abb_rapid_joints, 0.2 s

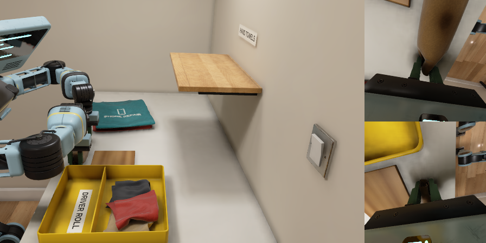R joints 128 5 -92 99 93 -88 4, 431 55 12, 0 0 -100, -100 1 0, 21. L joints 131 62 -95 125 92 -88 -27, 433 270 12, 0 0 -100, -100 0 0, 20. Torso joints 276. Base. Camera 669 -1016 661, 12 91 -40, 99 -11 5
T_ROB_R: MoveAbsJ [128.3,5.4,-91.8,98.8,93.0,-88.1,3.7], vmax, fine, tool0;
T_ROB_R: g_MoveTo 20.5;
T_ROB_L: MoveAbsJ [130.9,61.8,-95.1,125.3,92.2,-88.5,-26.6], vmax, fine, tool0;
T_ROB_L: g_MoveTo 19.6;
Set_torso [276.1];
Set_base [0.0,0.0,0.0];

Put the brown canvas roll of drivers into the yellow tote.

T_ROB_R: MoveAbsJ [128.4,5.4,-91.6,98.8,93.1,-88.2,3.6], vmax, fine, tool0;
T_ROB_R: g_MoveTo 10.5;
T_ROB_L: MoveAbsJ [131.0,61.8,-94.9,125.3,92.4,-88.7,-26.6], vmax, fine, tool0;
T_ROB_L: g_MoveTo 9.6;
Set_base [0.1,0.0,0.0];
